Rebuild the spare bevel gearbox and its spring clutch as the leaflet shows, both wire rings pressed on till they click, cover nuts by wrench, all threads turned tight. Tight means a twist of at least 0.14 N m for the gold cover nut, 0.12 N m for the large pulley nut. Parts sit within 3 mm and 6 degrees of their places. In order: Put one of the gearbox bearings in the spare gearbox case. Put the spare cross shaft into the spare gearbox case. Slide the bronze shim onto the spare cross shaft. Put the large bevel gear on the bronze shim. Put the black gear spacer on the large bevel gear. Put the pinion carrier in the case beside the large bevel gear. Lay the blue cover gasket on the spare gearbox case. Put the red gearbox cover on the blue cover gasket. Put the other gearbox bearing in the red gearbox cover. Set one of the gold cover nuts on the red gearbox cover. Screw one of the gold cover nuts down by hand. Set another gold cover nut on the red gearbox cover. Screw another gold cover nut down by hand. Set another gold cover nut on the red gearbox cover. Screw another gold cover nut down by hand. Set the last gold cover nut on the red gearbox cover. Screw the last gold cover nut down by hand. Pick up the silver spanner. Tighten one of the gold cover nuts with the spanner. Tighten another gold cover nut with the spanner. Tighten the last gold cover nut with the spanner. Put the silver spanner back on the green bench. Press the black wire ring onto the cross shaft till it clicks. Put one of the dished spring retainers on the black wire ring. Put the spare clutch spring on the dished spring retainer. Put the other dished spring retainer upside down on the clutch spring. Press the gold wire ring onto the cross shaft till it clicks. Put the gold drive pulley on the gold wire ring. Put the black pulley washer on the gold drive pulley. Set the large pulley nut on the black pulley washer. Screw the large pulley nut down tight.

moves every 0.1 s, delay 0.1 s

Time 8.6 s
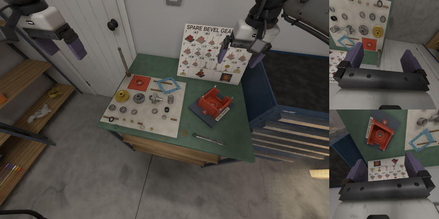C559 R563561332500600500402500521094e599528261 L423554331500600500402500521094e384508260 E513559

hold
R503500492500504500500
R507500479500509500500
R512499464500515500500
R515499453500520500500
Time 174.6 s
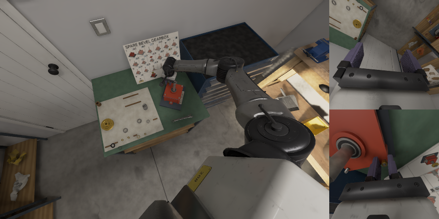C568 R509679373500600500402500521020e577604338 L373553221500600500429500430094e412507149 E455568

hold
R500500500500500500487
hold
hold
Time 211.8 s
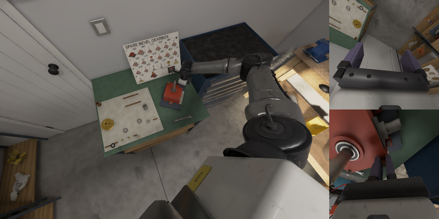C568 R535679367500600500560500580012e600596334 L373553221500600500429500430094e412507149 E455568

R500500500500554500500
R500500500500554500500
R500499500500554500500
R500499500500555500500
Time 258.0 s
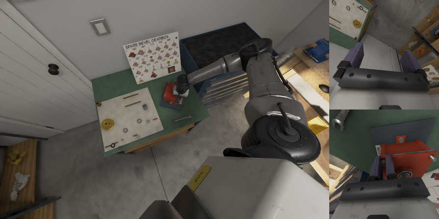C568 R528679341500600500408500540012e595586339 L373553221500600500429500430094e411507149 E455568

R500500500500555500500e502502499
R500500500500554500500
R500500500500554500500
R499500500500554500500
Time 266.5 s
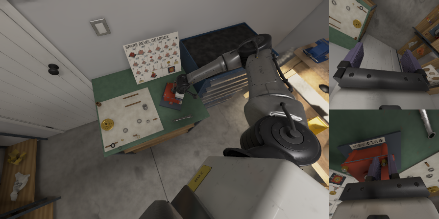C568 R528679341500600500470500405013e592583341 L373553221500600500429500430094e411507149 E455568

hold
hold
hold
R501500500500522500500e500500500
R501500500500544500500
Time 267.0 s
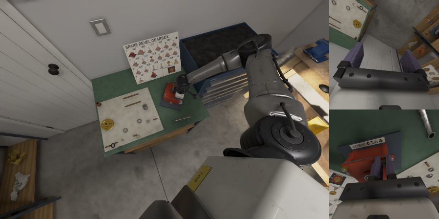C568 R528679341500600500460500408012e592583341 L373553221500600500429500430094e411507149 E455568

R501500500500554500500
R500500500500554500500
R500500500500554500500
R500500499500554500500e501503499
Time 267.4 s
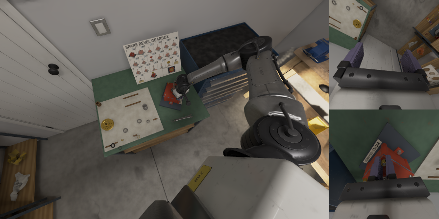C568 R528679341500600500407500464012e594585340 L373553221500600500429500430094e412507149 E455568

R500500499500554500500
R500500499500554500500
R500500499500554500500
R500500499500554500500e502502499
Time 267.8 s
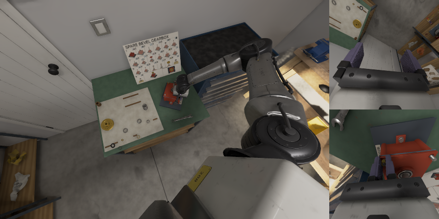C568 R528679341500600500408500540012e595586339 L373553221500600500429500430094e412507149 E455568

R499500499500555500500
R499500499500555500500
R499500500500555500500
R499500500500554501500
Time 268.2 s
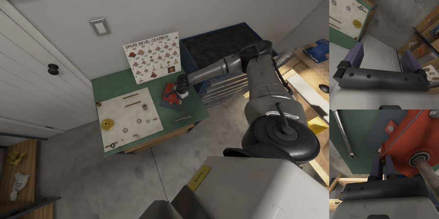C568 R528679341501600500464500593012e596588339 L373553221500600500429500430094e411507149 E455568

R499500500500554501500e501502499
R499500500500551500510
R499500500500533500508
hold
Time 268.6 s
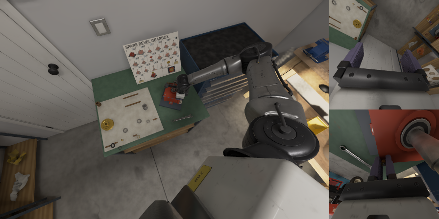C568 R528679341501600500529500596017e596589338 L373553221500600500429500430094e411507149 E455568

hold
R500500500500496500500
R500500500500478500500
R500500500500458500500
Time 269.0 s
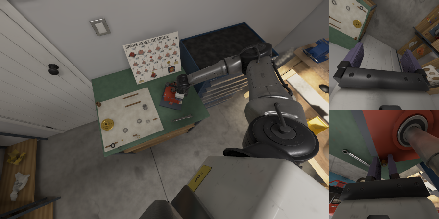C568 R528679341501600500519500598020e596589338 L373553221500600500429500430094e412507149 E455568

R500500500500448500500
R500500500500446500500
R500499500500446500500e496493503
R500499500499446500500
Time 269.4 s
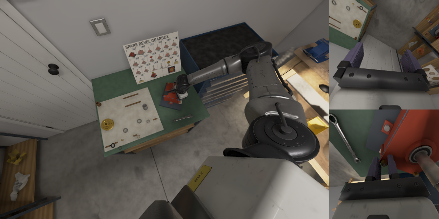C568 R528679341500600500445500584020e595587339 L373553221500600500429500430094e412507149 E455568

R500500501499446500500
R500501500500446500500
R500500500500445500500
R500499500500446500500
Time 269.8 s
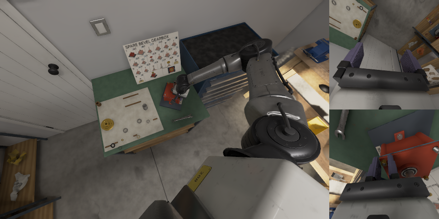C568 R528679341500600500402500521020e594586340 L373553221500600500429500430094e412507149 E455568

R500500500500446500500e495493503
R500500500500446500500
R499500500500445500500
R500500500500445500500
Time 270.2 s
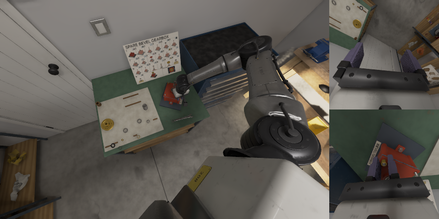C568 R528679341500600500416500446020e593584340 L373553221500600500429500430094e412507149 E455568

R500500500500446500500
R500500500500450500500
R500500500500467500500
hold
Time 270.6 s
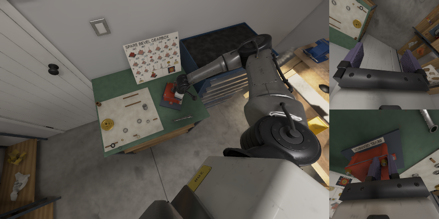C568 R528679341500600500468500405020e592583341 L373553221500600500429500430094e411507149 E455568

hold
R500500500500500500488
hold
hold
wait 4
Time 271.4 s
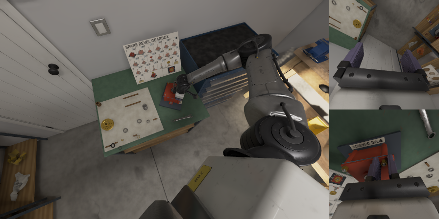C568 R528679341500600500470500405015e592583341 L373553221500600500429500430094e411507149 E455568

hold
hold
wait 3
R500500500500522499500e499498501
R500500500500544499500
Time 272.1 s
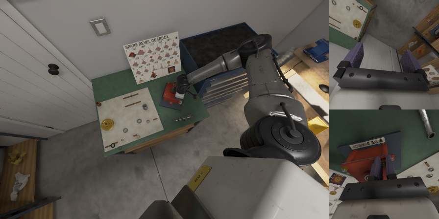C568 R528679341500600500467500406012e592582341 L373553221500600500429500430094e412507149 E455568

R500500500500554500500
R500500500500554500500
R500500500500554500500
R500500500500554500500
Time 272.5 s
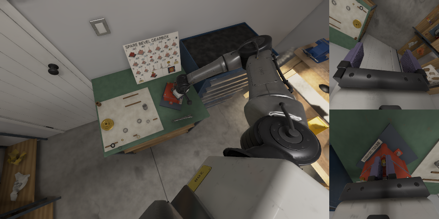C568 R528679341500600500411500454012e593584340 L373553221500600500429500430094e412507149 E455568

R500500500500554500500e502502499
R500500500500555500500
R500500500500555500500
R500500500500554500500
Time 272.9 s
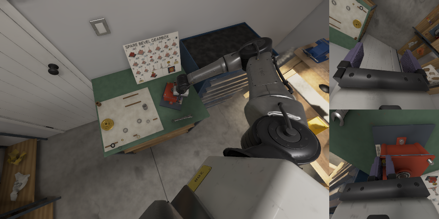C568 R528679341500600500405500531012e595586339 L373553221500600500429500430094e412507149 E455568

R500500500500554500500
R499500500500554500500e501502499
R499500500500555500500
R499500500500554500500
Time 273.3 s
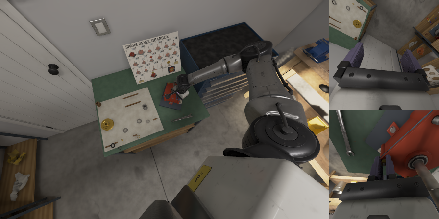C568 R528679341500600500454500589012e596587339 L373553221500600500429500430094e411507149 E455568

R499499500500554500500
R499499500500551500510
R499499500500533500508
hold
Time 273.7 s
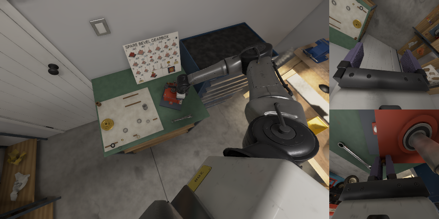C568 R528679341500600500526500596012e597589338 L373553221500600500429500430094e411507149 E455568

hold
R501500500500496500500
R501501500500478500500e497496502
R500501500500458500500
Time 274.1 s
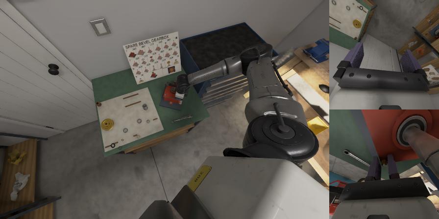C568 R528679341500600500526500597020e597589338 L373553221500600500429500430094e411507149 E455568

R499500501500448500500
R500500500500446500500
R500500500500446500500
R500500499500446500500e496494503
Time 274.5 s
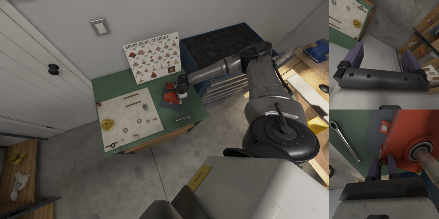C568 R528679341500600500454500589020e596588339 L373553221500600500429500430094e411507149 E455568

R500500500500445500500
R500499500500445500500
R501500500500446500500
R500500500500446500500
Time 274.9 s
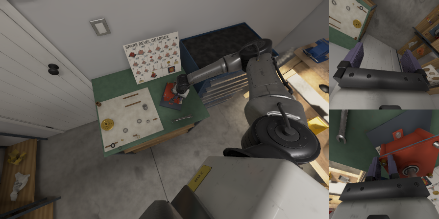C568 R528679341500600500405500530020e594586339 L373553221500600500429500430094e412507149 E455568

R500500500500446500500e496496502
R499500500500446500500
R500500500500445500500
R500500500500445500500e495493503
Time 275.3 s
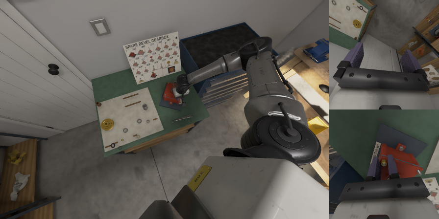C568 R528679341500600500411500454020e593584340 L373553221500600500429500430094e412507149 E455568

R500500500500446500500
R500500501500450500500
R501500500500467500500
R500500499500487500500
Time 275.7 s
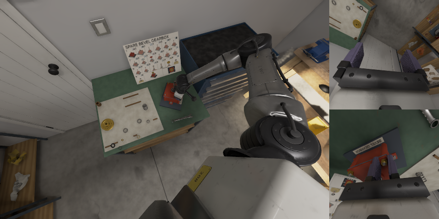C568 R528679341500600500465500406020e592582341 L373553221500600500429500430094e412507149 E455568

hold
R500500500500500500487
hold
hold
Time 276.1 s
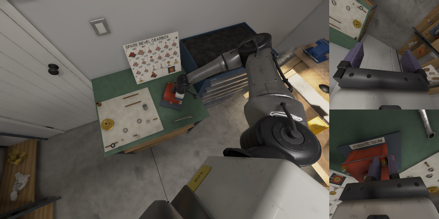C568 R528679341500600500470500405020e592582341 L373553221500600500429500430094e412507149 E455568

hold
hold
hold
hold
hold
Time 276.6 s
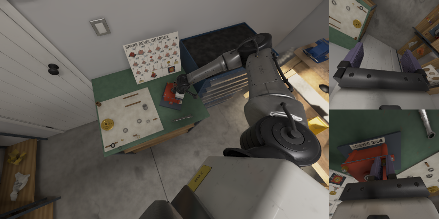C568 R528679341500600500470500405012e592582341 L373553221500600500429500430094e412507149 E455568

R500500500500522500500
R500500500500544500500
R500500500500554500500
R500500500500554500500
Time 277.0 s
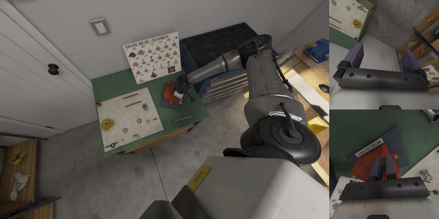C568 R528679341500600500428500431012e593584340 L373553221500600500429500430094e412507149 E455568

R500500500500554500500e501503499
R500500500500555500500
R500500500500555500500
R500500500500555500500
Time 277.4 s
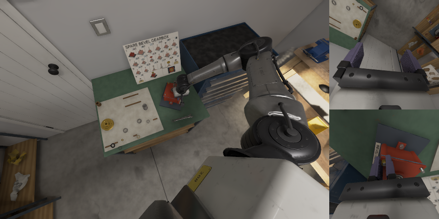C568 R528679341500600500400500502012e594585340 L373553221500600500429500430094e412507149 E455568

R500500500500554500500
R500500500500554500500e501502499
R500500500500554500500
R499500500500554500500
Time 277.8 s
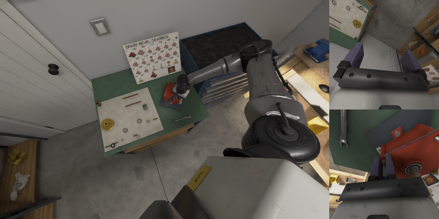C568 R528679341500600500430500572012e595587339 L373553221500600500429500430094e411507149 E455568

R499500500500555500500
R499500500500554500500
R499499500500554500500e501503499
R499499500500551500510
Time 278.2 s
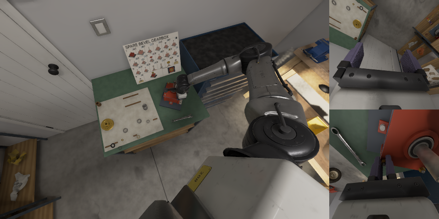C568 R528679341500600500501500600012e596589338 L373553221500600500429500430094e411507149 E455568

R499499500500533500508
R499499500500513500500
hold
hold
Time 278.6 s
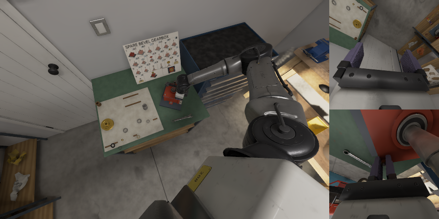C568 R528679341500600500531500595020e597589338 L373553221500600500429500430094e412507149 E455568

hold
R501501500500496500500
R501501500500478500500
R500500500500458500500
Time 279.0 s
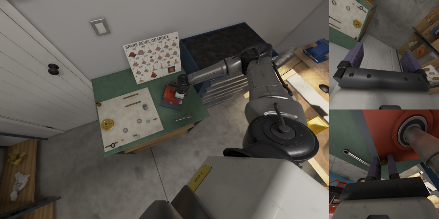C568 R528679341500600500519500598020e597589338 L373553221500600500429500430094e412507149 E455568

R500500500500448500500e496494503
R500500500500446500500
R500500501500445500500
R500500500500445500500
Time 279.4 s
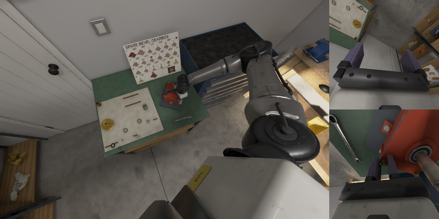C568 R528679341500600500445500584020e595587339 L373553221500600500429500430094e412507149 E455568

R500500500500446500500
R500500499500446500500e496493503
R500500500500446500500
R500499500500445500500
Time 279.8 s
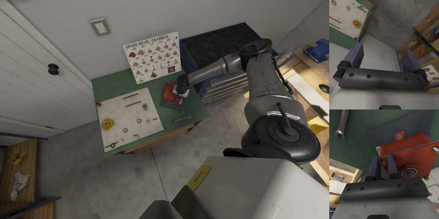C568 R528679341500600500402500521020e594585340 L373553221500600500429500430094e412507149 E455568

R500500500499446500500
R500500500500446500500
R500500501500446500500
R500500500500445500500e494494503
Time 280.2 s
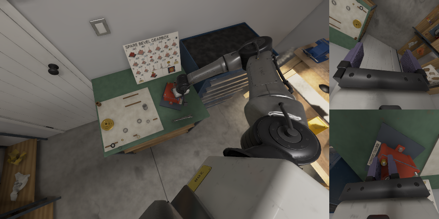C568 R528679341500600500416500446020e593584340 L373553221500600500429500430094e412507149 E455568

R500500500500445500500
R500500500500449500500
R501500499500468499500
R500500500
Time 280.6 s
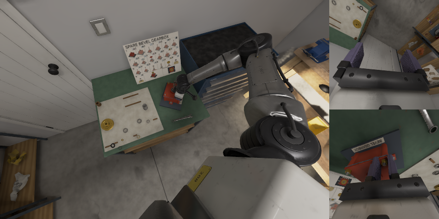C568 R528679341500600500468500405020e592582341 L373553221500600500429500430094e412507149 E455568

R499500500500498500500
R500500500500500500487
hold
hold
hold
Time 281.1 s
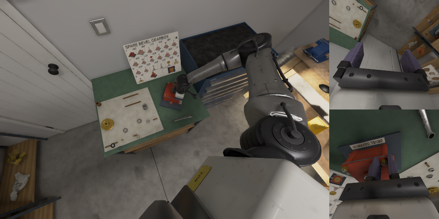C568 R528679341501600500470500405020e592582341 L373553221500600500429500430094e412507149 E455568

hold
hold
hold
hold
R500500500500522500500
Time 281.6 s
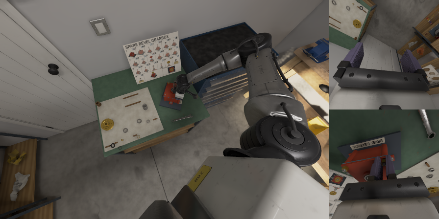C568 R528679341501600500470500405012e592582341 L373553221500600500429500430094e412507149 E455568

R500500500500544500500
R500500500500553500500
R500500500500554500500e502502499
R500500500500554500500
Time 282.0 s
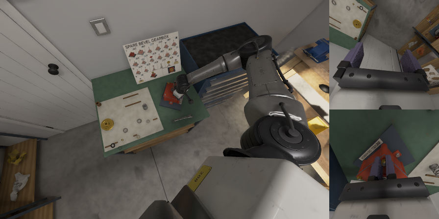C568 R528679341500600500416500446012e593584340 L373553221500600500429500430094e412507149 E455568

R500500500500554500500
R500500500500555500500
R500500500500554500500
R500500500501554500500
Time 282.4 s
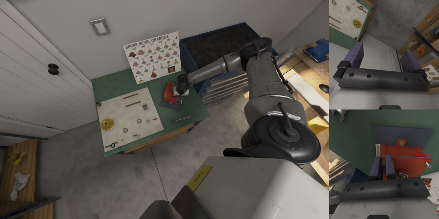C568 R528679341500600500402501521012e594586340 L373553221500600500429500430094e412507149 E455568

R500500500501554500500e502502499
R500500500500555500500
R499500500500555500500
R499500500500555500500
